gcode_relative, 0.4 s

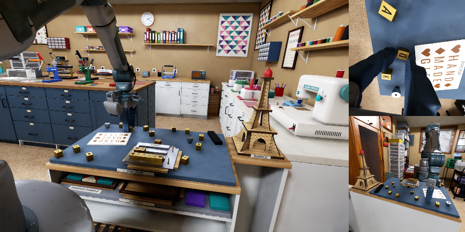R 648 231 32, 0 0 -100, -100 -2 0, 26. Base. Camera 11 -259 340, 89 35 -30, 38 -92 3

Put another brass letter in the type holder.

G91 G1 X0.0 Y-0.1 Z2.6 A-0.1 B0.1 C0.0 S19.5
